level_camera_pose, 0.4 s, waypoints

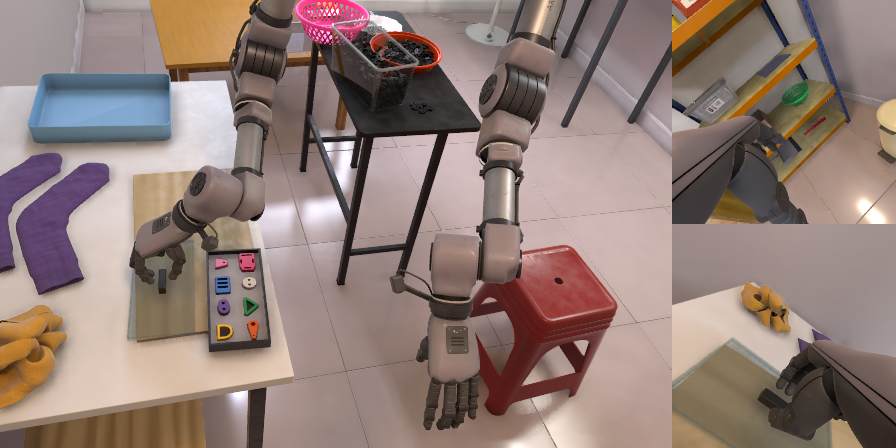R -230 869 720, 0 100 0, -98 0 -18, 25, tips 15 27 124, 22 67 125, 5 67 125, -11 40 66, -27 37 59. L 247 812 481, 0 100 0, -8 0 100, 96, tips 15 12 123, 26 -105 124, 5 -106 125, -16 -106 122, -40 -102 103. Base. Camera 916, 8 69 72, 99 -12 0
R443717430500600500402500482025t500500500i500500500m500500500r500500500l500500500 L562703370500600500492500600096t500500500i500500500m500500500r500500500l500500500 B500500500

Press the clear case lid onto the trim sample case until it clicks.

R443721430500600500402500482025
